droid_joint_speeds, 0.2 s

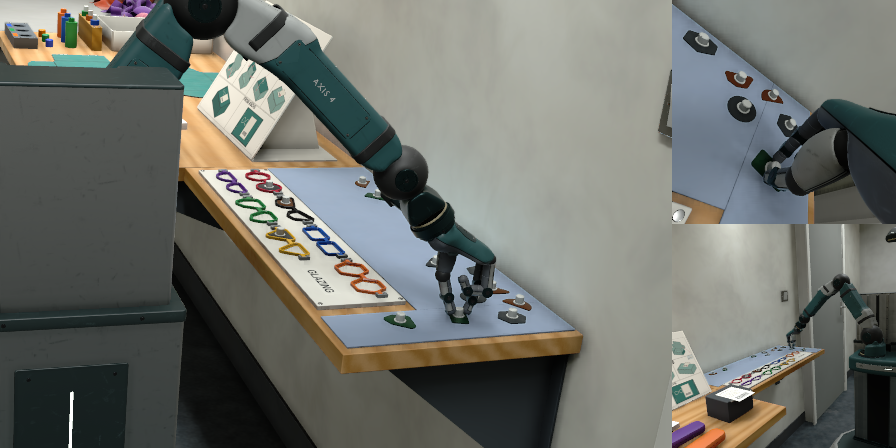R joints 101 25 107 8 0, -38 -579 19, -1 -4 -100, -19 -98 4, 3, tips 15 32 125, 16 57 126, 6 43 74. Torso joints 485. Base. Camera -1362 196 653, 87 -37 -33, -35 -93 11

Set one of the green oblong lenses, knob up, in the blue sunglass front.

[0.00, -0.02, -0.01, 0.03, 0.00, 1.00, 0.005, 0.014, -0.004, 0.000, -0.010, -0.003, 0.000, 0.000, -0.010, 0.000, 0.000, 0.000, 0.00]
